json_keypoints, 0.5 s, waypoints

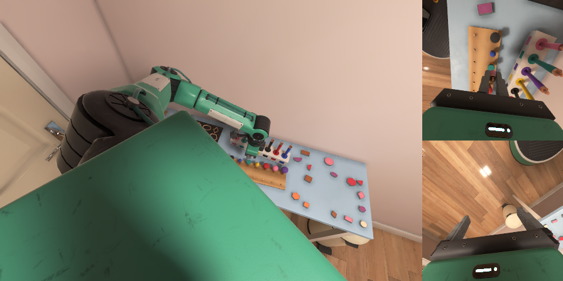R 408 -560 255, 0 0 -100, 0 100 0, 110. L 487 266 111, 0 1 -100, 83 55 0, 14. Base. Head 52 57. Camera 97 54 863, 33 43 -84, 79 -62 0
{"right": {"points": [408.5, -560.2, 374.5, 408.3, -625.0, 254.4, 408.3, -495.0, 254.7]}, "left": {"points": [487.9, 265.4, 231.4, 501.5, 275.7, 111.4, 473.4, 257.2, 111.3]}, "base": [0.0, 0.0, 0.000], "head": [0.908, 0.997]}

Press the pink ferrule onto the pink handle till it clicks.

{"right": {"points": [408.9, -560.3, 374.5, 408.7, -625.1, 254.4, 408.7, -495.1, 254.7]}, "left": {"points": [533.9, 387.1, 277.2, 541.6, 392.8, 157.1, 524.0, 383.2, 157.2]}}
